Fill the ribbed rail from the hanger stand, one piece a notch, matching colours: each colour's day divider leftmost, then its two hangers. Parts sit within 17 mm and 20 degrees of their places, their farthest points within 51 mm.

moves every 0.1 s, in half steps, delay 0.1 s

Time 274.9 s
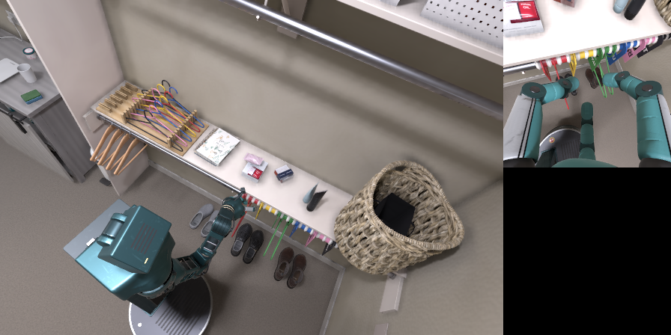C556 R535795390560571537536517408041t500478652i528516652m472516653e483812328

R500464500e495460493
R500474497e492468491
R500484497e495480493
R500494500
hold
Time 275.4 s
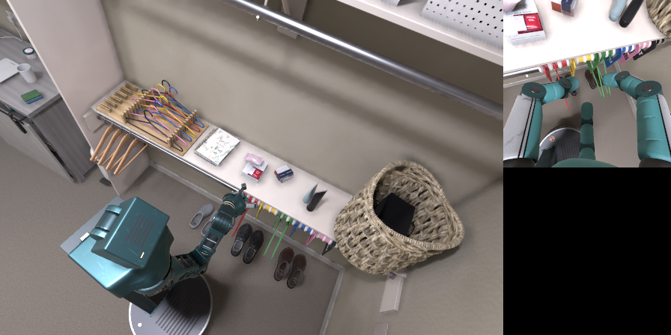C556 R535785390560571537536517408041t500478652i528516652m472516653e482803327

hold
hold
hold
hold
B497500500
B493500500
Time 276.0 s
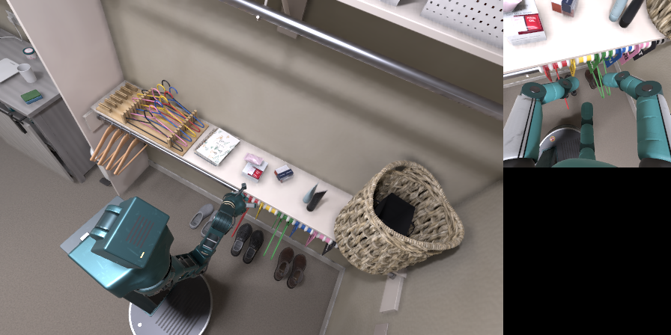C556 R535785390560571537536517408041t500478652i528516652m472516653e482803327

B487500500
R496498502 B481500500
B475500500
B470500500
B465500500
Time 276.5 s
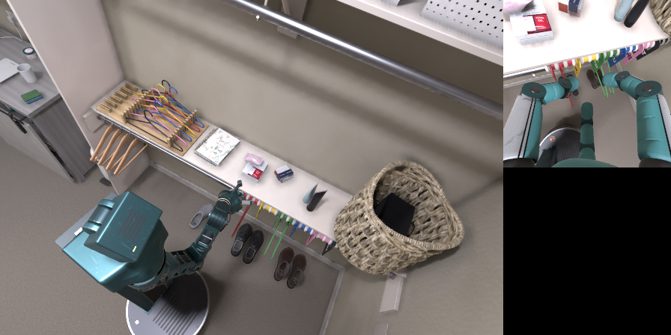C556 R531785393560571537536518408041t500478652i528516652m472516653e476803331

B460500500
B455500500
B450500500
B446500500
B442500500
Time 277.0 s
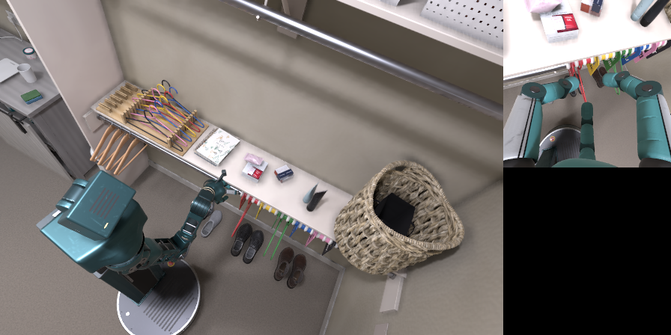C556 R514785405560571537536518408041t500478652i528516652m472516653e458803344

B438500500
B435500500
B432500500
B429500500
B427500500
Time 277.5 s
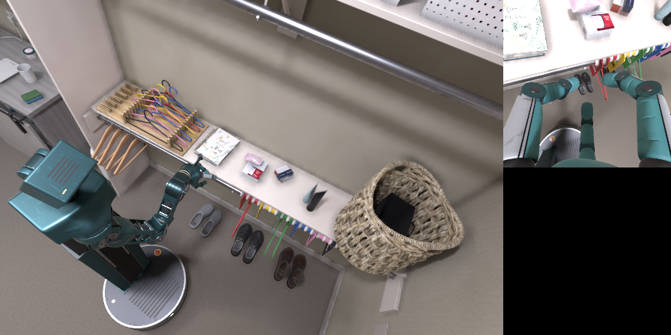C556 R488785423560571537536518408041t500478652i528516652m472516653e432803362

B425500500
B424500500
B422500500
B422500500
B421500500
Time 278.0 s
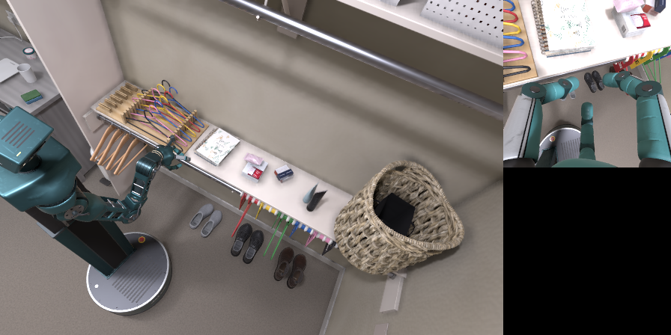C556 R453785447560571537536517408041t500478652i528516652m472516653e400803384

B422500500
B422500500
B423500500
B424500500
B426500500
